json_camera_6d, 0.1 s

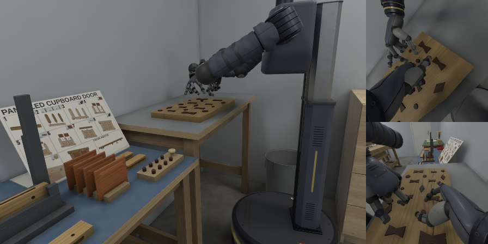R 104 -177 1398, 50 84 -24, -69 22 -69, 77, tips 23 22 125, 21 72 125, 4 155 101, -9 40 66, -21 39 60. L 208 -157 1317, 26 96 6, 68 -13 -72, 0, tips 65 -96 79, 20 -42 64, 5 -84 111, -10 -38 59, -24 -37 55. Base. Camera 1133, -5 -96 -27
{"right": {"position": [0.104, -0.177, 1.398], "rotation": [0.524, -0.505, -0.686, -0.692, 0.217, -0.688], "gripper": 0.077, "thumb": [0.023, 0.022, 0.125], "index": [0.021, 0.072, 0.125], "middle": [0.004, 0.155, 0.101], "ring": [-0.009, 0.040, 0.066], "little": [-0.021, 0.039, 0.060]}, "left": {"position": [0.208, -0.157, 1.317], "rotation": [0.688, -0.231, 0.688, 0.678, -0.135, -0.723], "gripper": 0.000, "thumb": [0.065, -0.096, 0.079], "index": [0.020, -0.042, 0.064], "middle": [0.005, -0.084, 0.111], "ring": [-0.010, -0.038, 0.059], "little": [-0.024, -0.037, 0.055]}, "base": [0.000, 0.000, 0.000]}

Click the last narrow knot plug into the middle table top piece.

{"right": {"position": [0.107, -0.157, 1.401], "rotation": [0.521, -0.503, -0.690, -0.692, 0.225, -0.686], "gripper": 0.077, "thumb": [0.023, 0.022, 0.125], "index": [0.021, 0.073, 0.125], "middle": [0.004, 0.156, 0.100], "ring": [-0.010, 0.040, 0.066], "little": [-0.021, 0.039, 0.060]}, "left": {"position": [0.208, -0.157, 1.317], "rotation": [0.688, -0.231, 0.688, 0.678, -0.135, -0.723], "gripper": 0.000, "thumb": [0.065, -0.096, 0.079], "index": [0.020, -0.041, 0.064], "middle": [0.005, -0.084, 0.111], "ring": [-0.010, -0.038, 0.059], "little": [-0.024, -0.037, 0.055]}, "base": [0.000, 0.000, 0.000]}
